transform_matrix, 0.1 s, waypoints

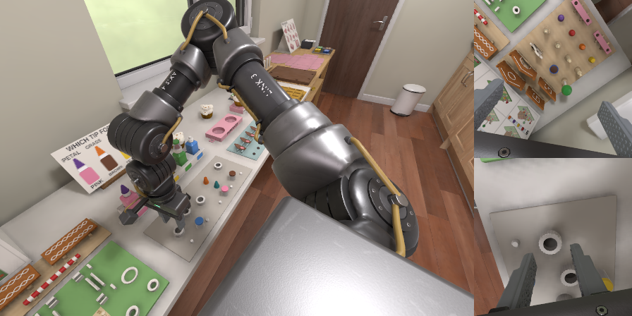R 414 -185 62, 0 0 -100, 97 25 0, 41. L 421 321 332, 0 0 -100, -72 69 1, 110. Base. Camera 101 -66 553, 45 -59 -67, -79 -61 0
right matrix: -0.247 0.969 0.005 0.414 0.969 0.247 0.000 -0.185 -0.001 0.004 -1.000 0.062; gripper: 0.041
left matrix: -0.690 -0.724 -0.005 0.421 -0.724 0.690 0.003 0.321 0.001 0.005 -1.000 0.332; gripper: 0.110
base: 0.000 0.000 0.000

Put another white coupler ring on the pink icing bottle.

right matrix: -0.242 0.970 0.003 0.411 0.970 0.242 0.003 -0.188 0.002 0.003 -1.000 0.027
left matrix: -0.692 -0.722 -0.003 0.422 -0.722 0.692 0.006 0.320 -0.002 0.006 -1.000 0.332
